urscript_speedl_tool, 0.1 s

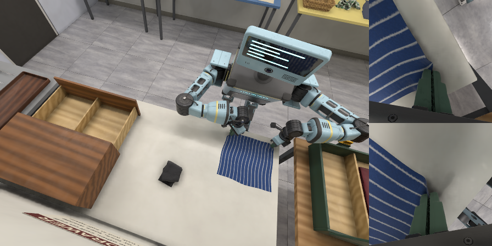R 340 955 496, 2 100 -2, -44 2 90, 2. L 586 955 419, -3 100 -2, 89 4 45, 1. Base. Camera 969, 4 86 51, 100 -5 0

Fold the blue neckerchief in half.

speedl(in_tool([0.063, -0.072, -0.159, -0.04, 0.02, 0.56]), a=5) # right
rq_move(255) # right
speedl(in_tool([-0.063, -0.072, -0.155, -0.01, -0.01, -0.55]), a=5) # left
rq_move(254) # left
set_base([0.000, 0.000, 0.00])
